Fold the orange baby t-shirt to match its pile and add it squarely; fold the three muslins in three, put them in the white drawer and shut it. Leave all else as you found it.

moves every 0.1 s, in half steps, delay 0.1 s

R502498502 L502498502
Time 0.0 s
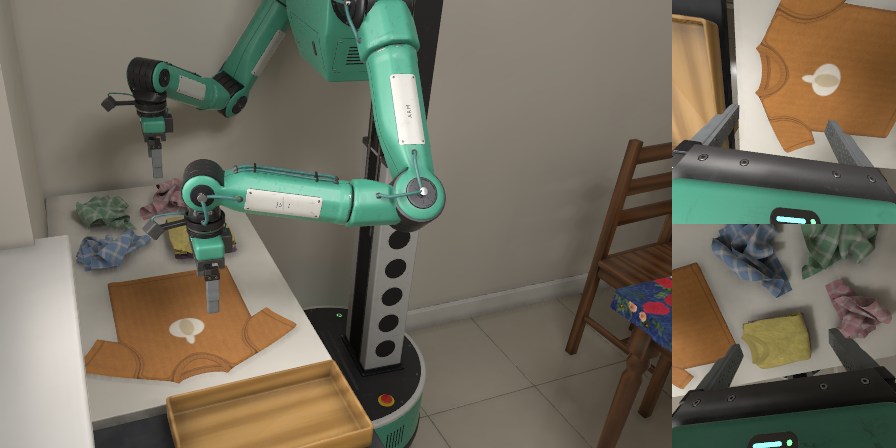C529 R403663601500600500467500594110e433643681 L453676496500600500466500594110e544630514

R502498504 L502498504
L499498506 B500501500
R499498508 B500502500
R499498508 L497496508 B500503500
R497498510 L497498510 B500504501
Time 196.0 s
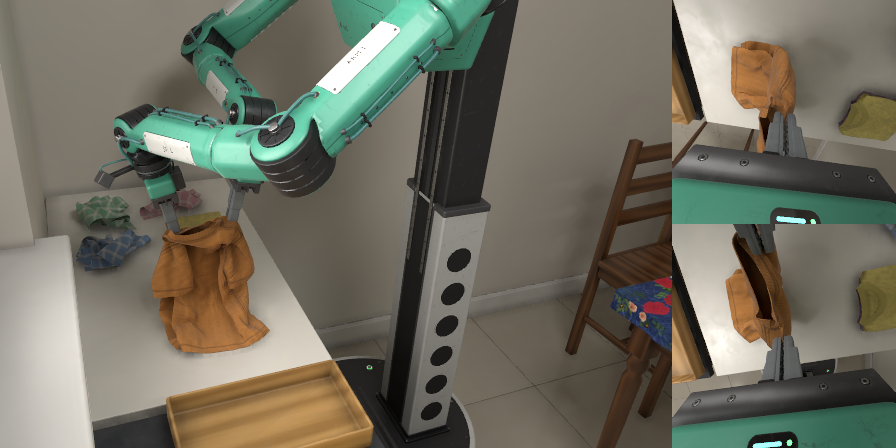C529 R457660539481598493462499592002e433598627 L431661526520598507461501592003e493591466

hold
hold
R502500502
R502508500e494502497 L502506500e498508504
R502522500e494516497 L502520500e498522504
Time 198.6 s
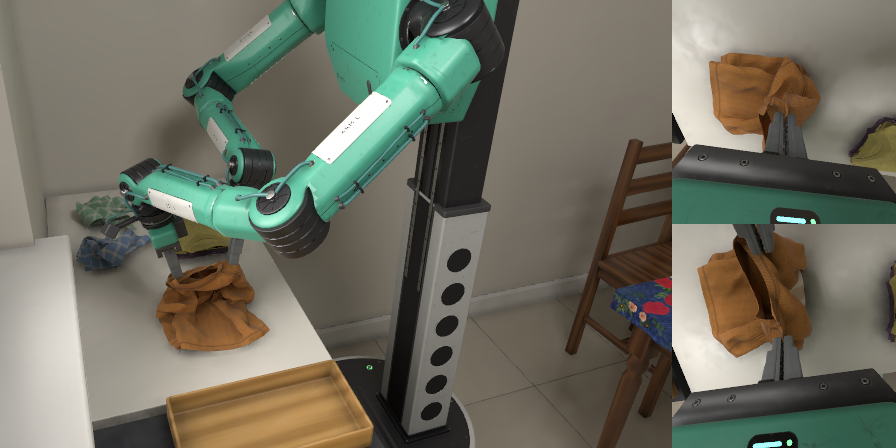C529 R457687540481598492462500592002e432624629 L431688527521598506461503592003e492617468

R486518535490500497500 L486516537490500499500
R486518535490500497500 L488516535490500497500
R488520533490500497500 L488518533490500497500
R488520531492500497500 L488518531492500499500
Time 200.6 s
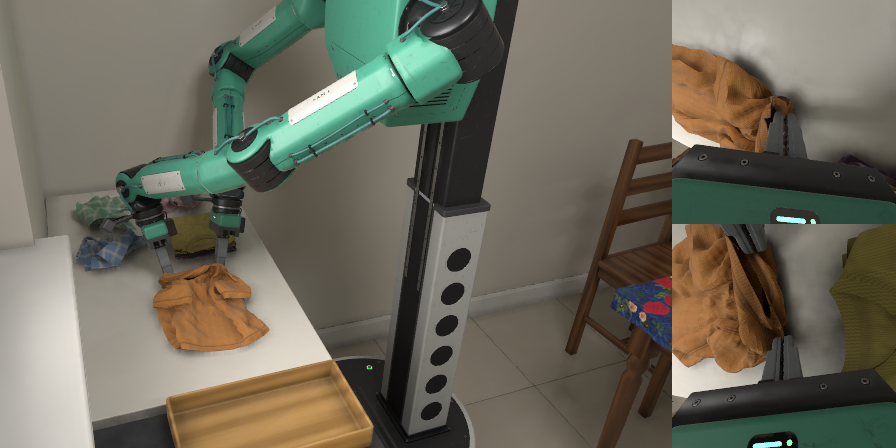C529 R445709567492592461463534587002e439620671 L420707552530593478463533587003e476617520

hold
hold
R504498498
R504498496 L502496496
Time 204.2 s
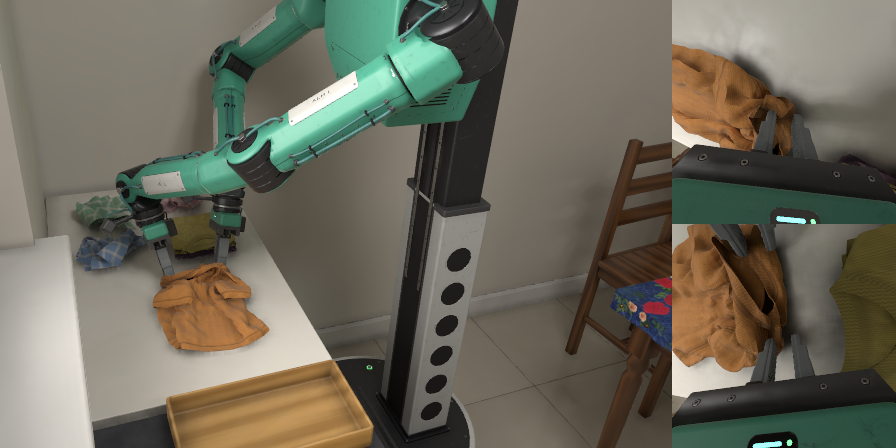C529 R445709567492592461463533587020e440619671 L420707552530593478463532587020e476617520

R499486506508500503500e487490494 L502484502506502503500
R499484508508500503500 L502480502506500503500
R499482508510500503500 L502482504506498503500
R499482508510500503500 L501482506506500503500
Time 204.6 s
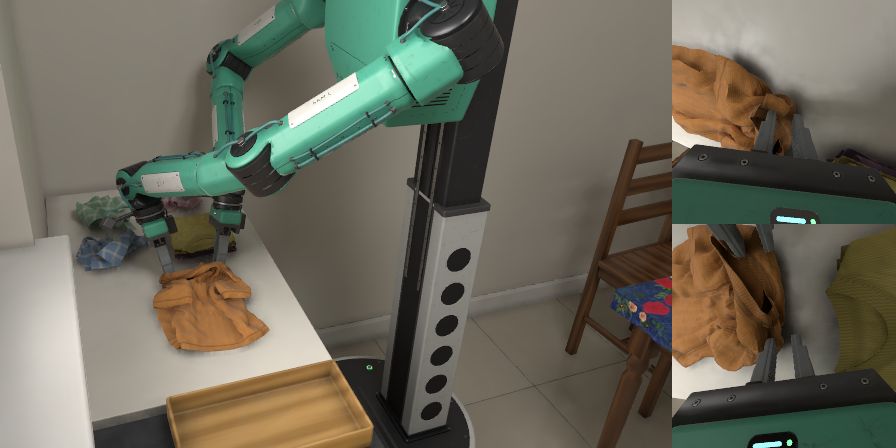C529 R444707568490593465462529588020e438618671 L420705553529594481463529588020e476618516

R499480506510500503500 L502480504506500503500e496492481
R504470498509500505500 L502470496510500503500
R509458489511500505500 L502462486512500503500
R512452483513500506500 L504456480514500504500
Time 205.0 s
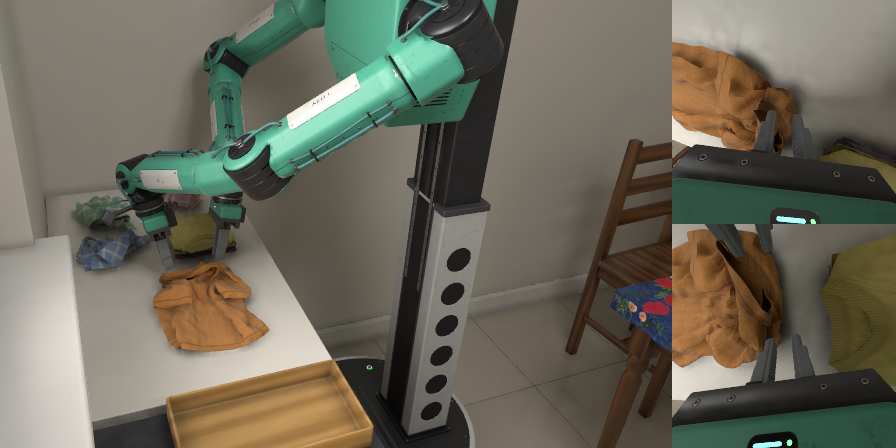C529 R444702570488595472462522590020e436617670 L419701554527595486462524589020e476617509

R514452484515500506500 L506454481514500504500
R514450485515500506500e478494461 L506454483513500506500
R512454487513500506500e478492461 L506458487513500506500
R507472491508500503500 L503472490
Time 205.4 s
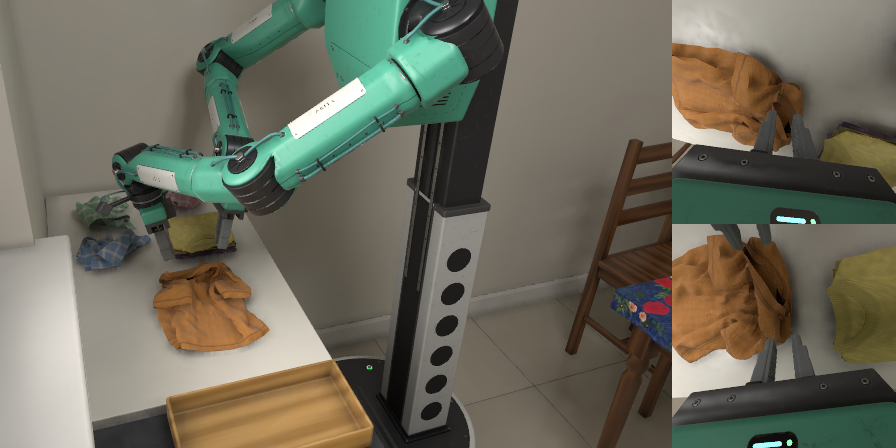C529 R446692566484597482461511592020e433617663 L420692550524597495462514591020e478617496

hold
R502498500
hold
hold
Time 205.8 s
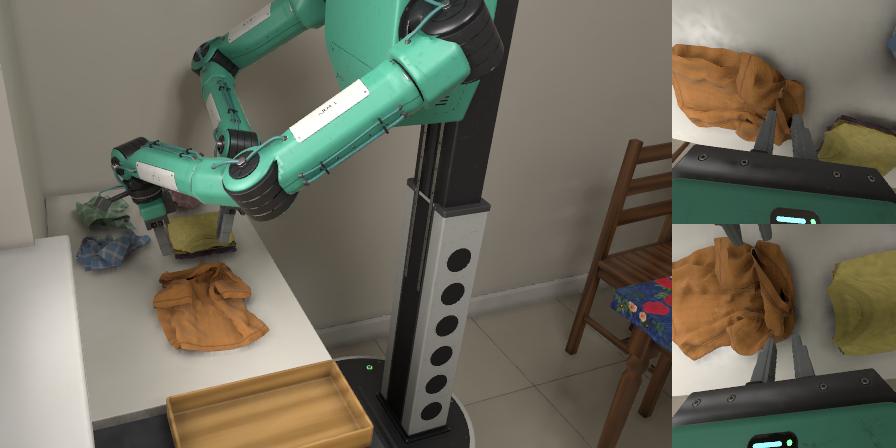C529 R447689565483597485461507592020e431616660 L420688549523597498462510592020e479616492

L504498498
R507496491 L505496489502500502500
R516490480502500498500 L507490475502500504500
R526484463507500495505 L512484453501500506505
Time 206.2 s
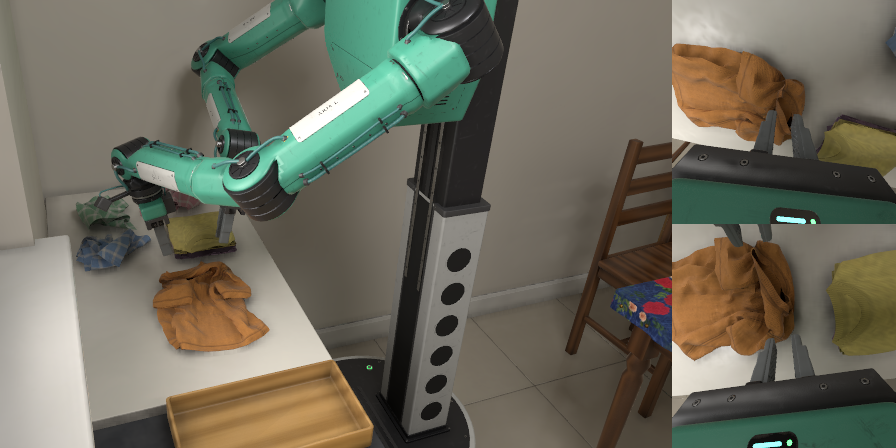C529 R447689565483597485461508592020e431616659 L420688548522597499462510592020e479616491

R537478446509500493500 L516480431501500510500e525490426
R544474435509500491503 L518476417501500512507
R548472433507500491500e494514413 L518474414501500512500
R548472435507500491504e498512413 L518474416501500512503
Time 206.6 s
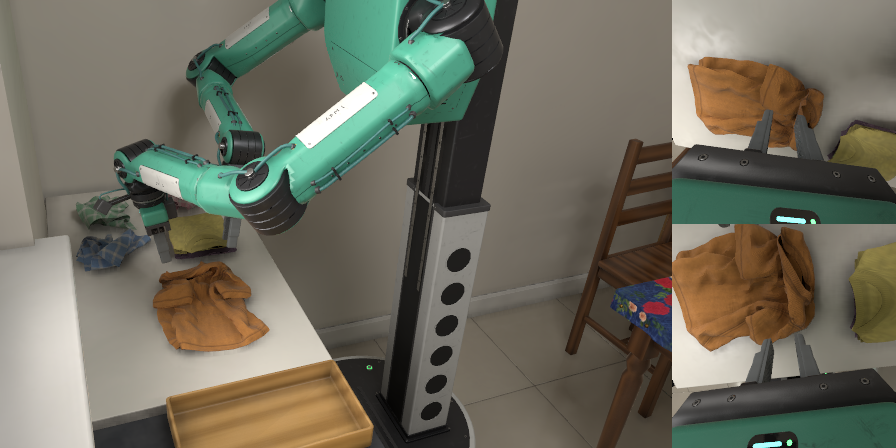C529 R454685555488599490461505592028e430620646 L422684536515599499461507592028e484615476

R546472437509500491500e502510412 L518474417501500512500
R546472437509500491503e508508412 L517474419503500512503
R546474435509498491500 L518474417501500512500
R541476442507498493500 L515476425501500510500
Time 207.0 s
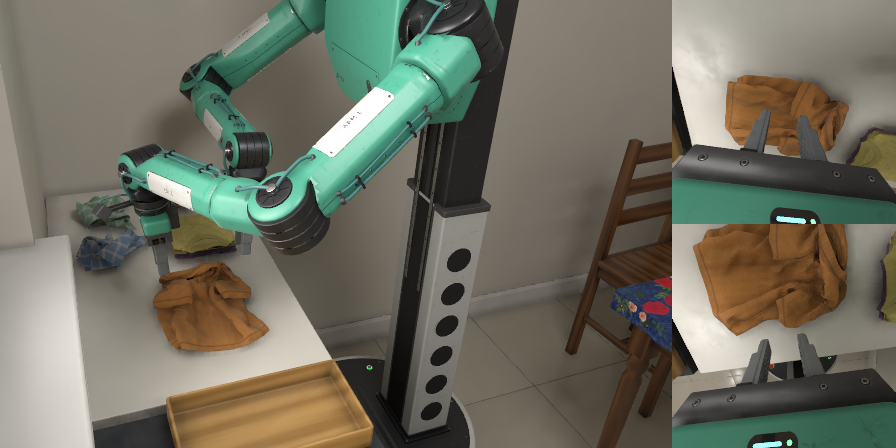C529 R463679541495600496462502592035e430622628 L425679518506600500461502592034e494612459

R531480455505500495500 L513482443501500508500
R521488474 L508488467
R509494491500500498500 L503494488
hold
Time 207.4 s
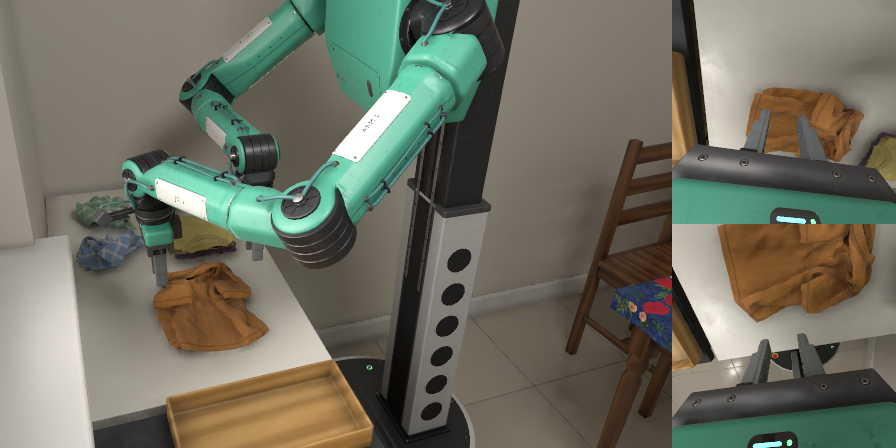C529 R470675530499600500461500592035e433623615 L428676505500600501461499592034e502609450

hold
hold
hold
hold
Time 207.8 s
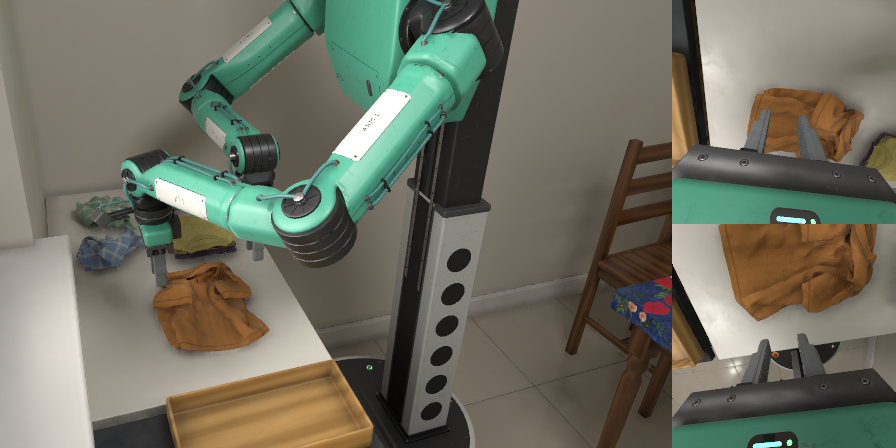C529 R470675530500600500461500592035e433623615 L428676505500600501461499592034e502609449

R502498504 L500498504
hold
hold
hold
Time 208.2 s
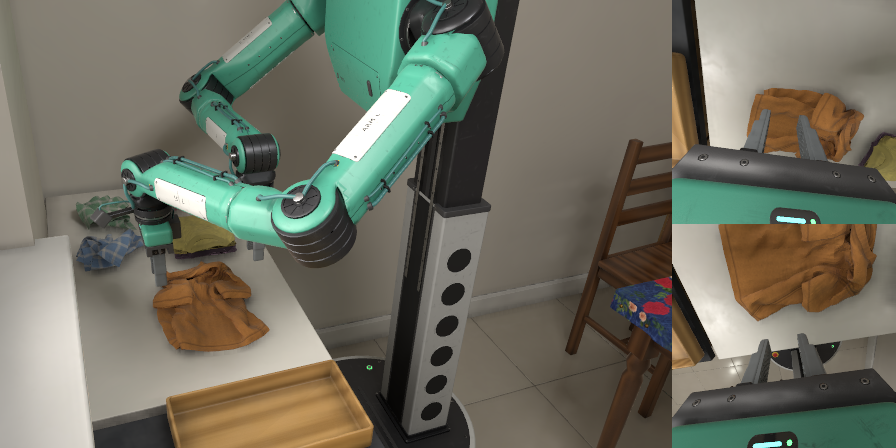C529 R470675531500600500461500592035e433623615 L428676505500600501461499592034e502609450

hold
R502504498500494500500 L504502500500506502500
R503510494500486500500 L504508500500514502500
R503514490500476500500 L504514498500522500500
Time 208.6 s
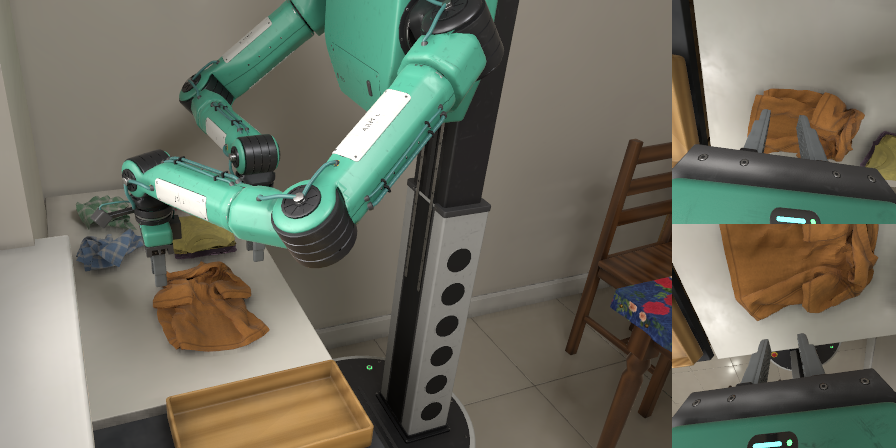C529 R470676530500600500459500591035e433623615 L428676505500600501464499593034e502609449

R506516487500470500500 L504516496500530500497
R504520486500468500500 L504518498500534500500
R504520484500468502497e495488477 L504518498500534500500e494494499
R504520486500468502500e495486477 L504518498500532500500e494494499
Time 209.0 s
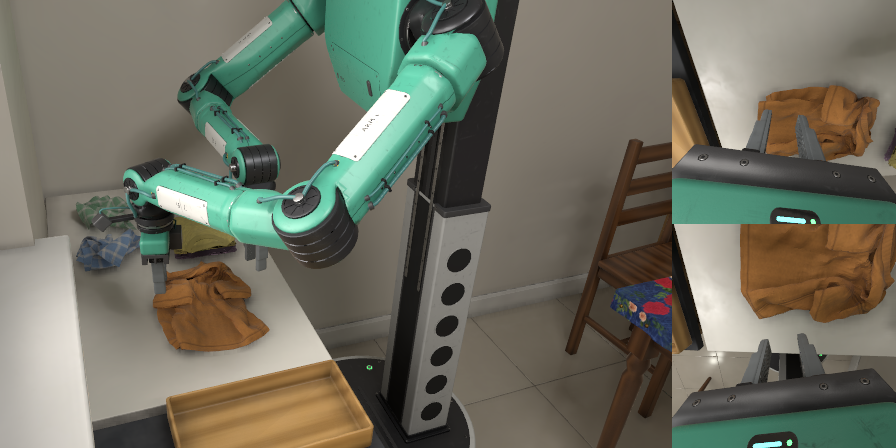C529 R471680527500600500440500580035e433622612 L428680504500600501485499599031e502609449

R506518487500466500500 L504518496500532502496
R505520489500466500500 L506518499500532502500
R505520489500468500500 L506518499498532500500
R505520491500468500500 L504518500498534500500
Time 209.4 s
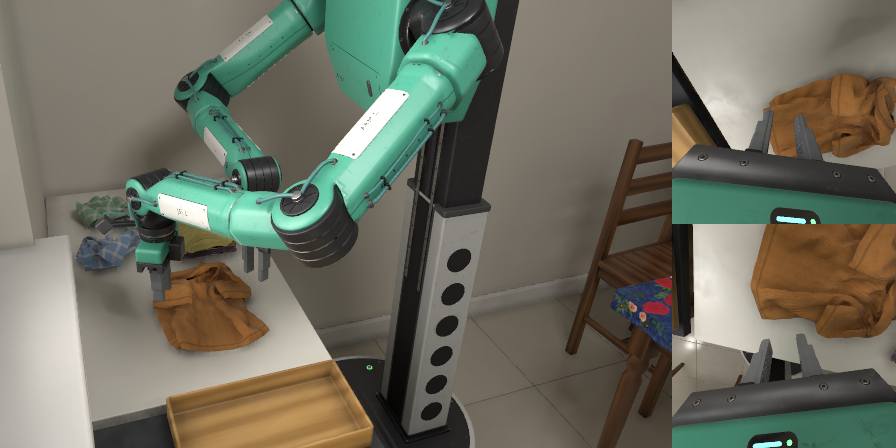C529 R471685524500600500423499563032e432620607 L429684503500600500508500600027e502609449

R503520490500468500496 L502518500500534500497
R503520492500466500500 L504520500500532500500
R503520492500466500500 L504520500500532500500
R503520492500468500500 L504518500500532502500
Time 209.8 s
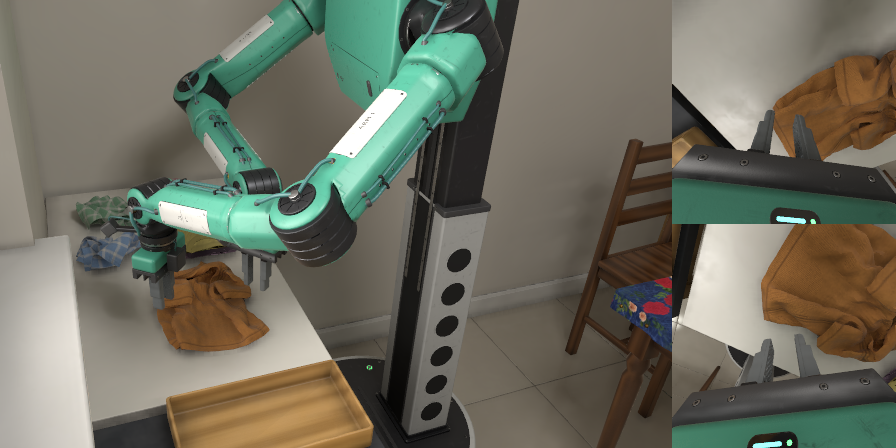C529 R472689522500600501410499543028e433619604 L429689503500600500532500595024e502609449

R503520492500468500500 L504518500500532502500
R503518492500468500500 L504520500500532500500
R503520492500468500500e498490484 L504520502500534500500e489496505
R503520494498468500500e498490484 L504520502500534500500
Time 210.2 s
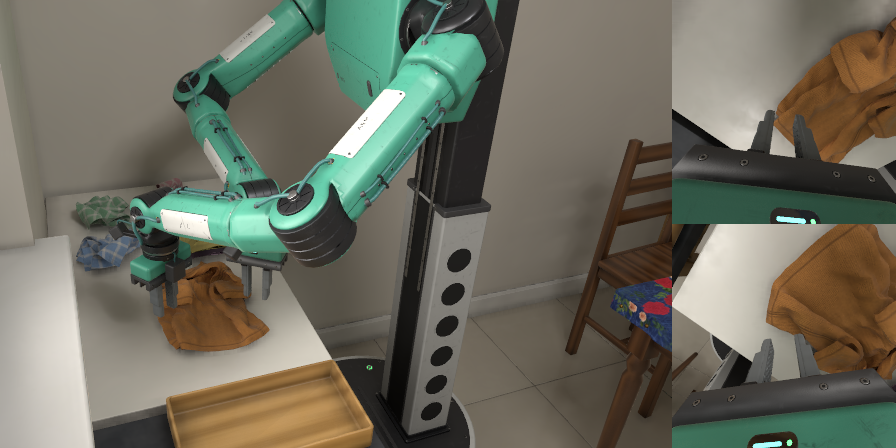C529 R472694520500600501402500520028e433618601 L430693503500600500554500584024e502609450

R503520494498466500500 L504518502500532500500
R503518494500468500500 L504518502500532500500
R503518494500468500500 L504520502500532500500
R503520494500468500500 L504520502500532500500
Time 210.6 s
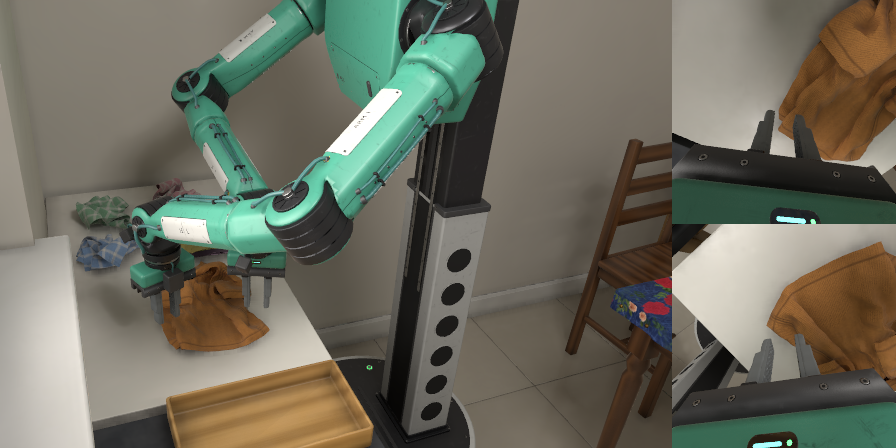C529 R473698518500600500400500496028e433616597 L430698503500600500573500569024e500609450

R502522496500466500500 L504520502500532500497
R502520498500466500500 L504520502500534500500
R502518498500468500500 L504520502500532500500
R502516498500474500500 L504516502500526502500
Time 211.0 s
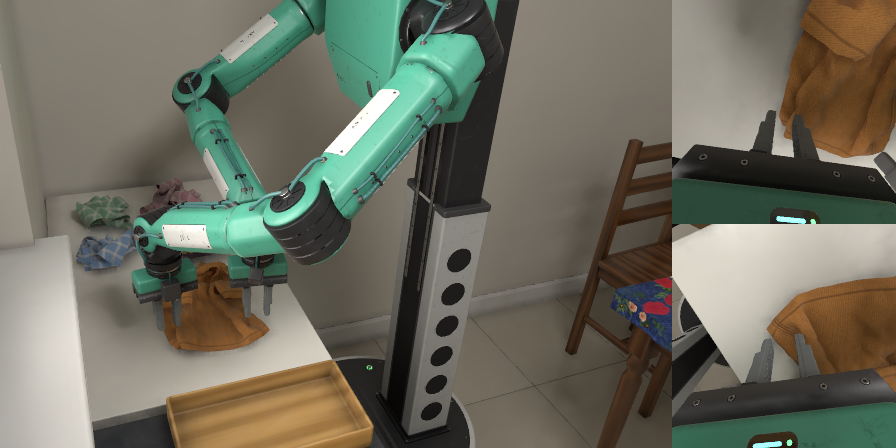C529 R473703517500600501404500472028e434616594 L431702503500600500587500549021e499610452

R502510498500482500500 L502510502500518502500
L502504502500510500500
R502500502
hold
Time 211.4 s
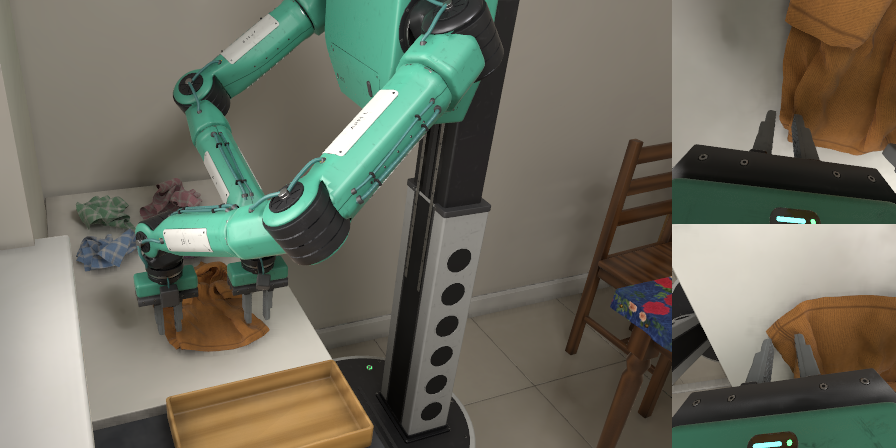C529 R473705516500600501408500462028e435616593 L431705503500600500592500539021e499610453

hold
hold
hold
R500498504 L500498504
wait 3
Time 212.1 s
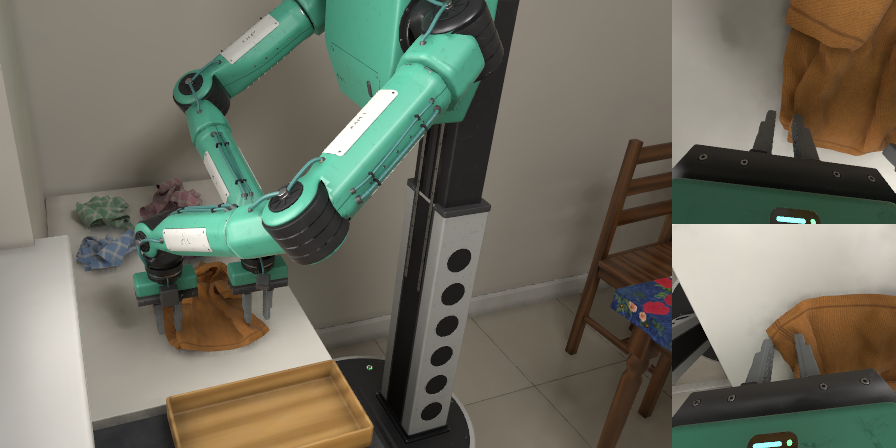C529 R473705516500600501408500462028e435616593 L431705503500600500592500539021e499610453

R500510502498498500500 L496508504
R500520502498498500503 L489518505500500500503
R498524502 L487522507
R498522500 L489520505
R498514500 L494512503
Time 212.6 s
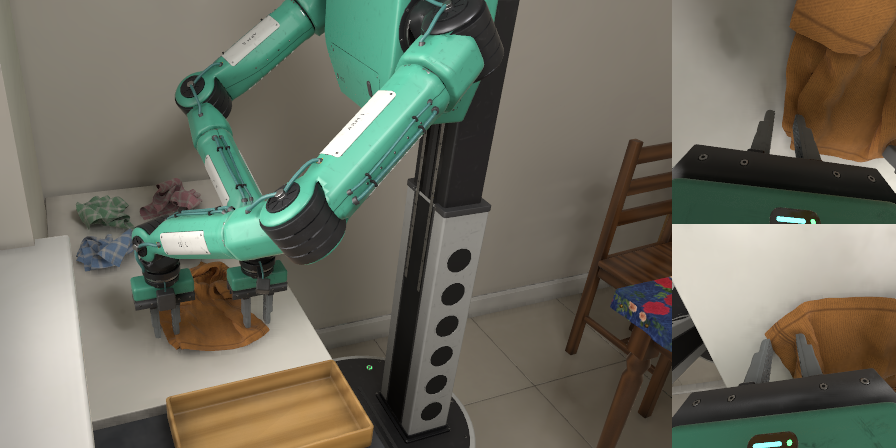C529 R472709516500600500408500461031e436617593 L429708504500600500592500539024e498612455

hold
R502498502498500500497
hold
hold
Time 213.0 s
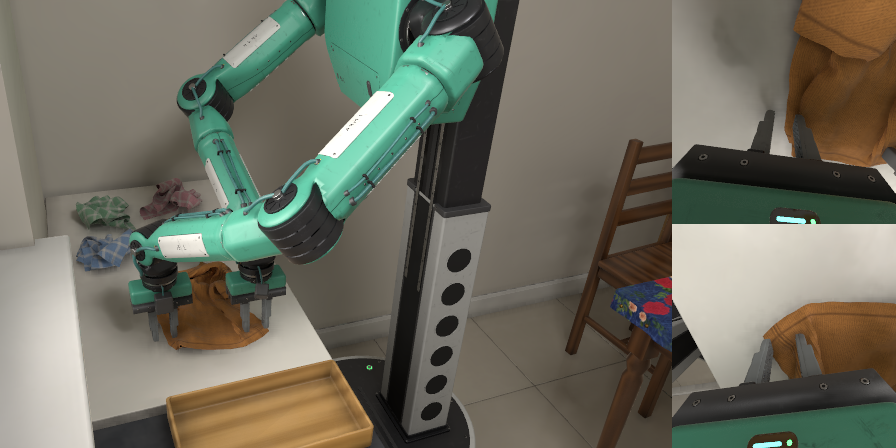C529 R472711516500600500408500461028e437618593 L428710504500600500592500539024e497613457

hold
hold
R500502502
R500504502500500500503
R502504502
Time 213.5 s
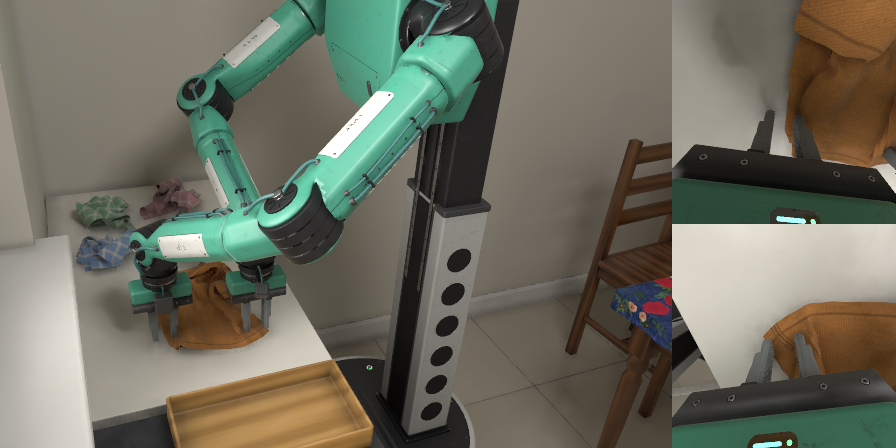C529 R472711516500600499408500461028e437618594 L428710504500600500592500539024e497613457

R502504500
R502504500500500500497
R502504502
R502504502
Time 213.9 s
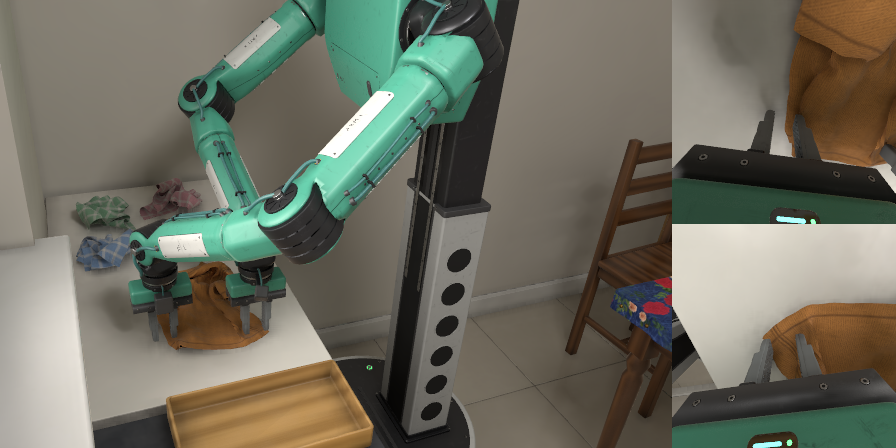C529 R472712516500600500408500461028e438619593 L428710504500600500592500539024e497613457

R500504502500500502493
hold
hold
hold
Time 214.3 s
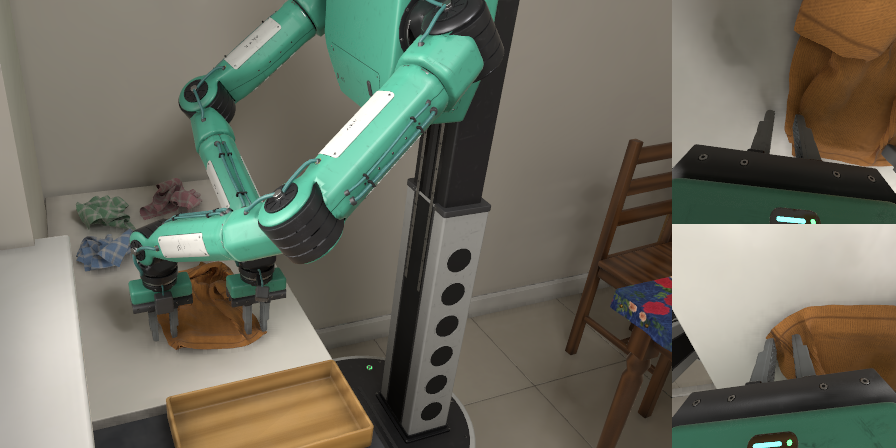C529 R472712516500600499408499461021e438619593 L428710504500600500592500539024e497613457

R502504502500500500492
hold
R502502504
hold
R500504502500500500495
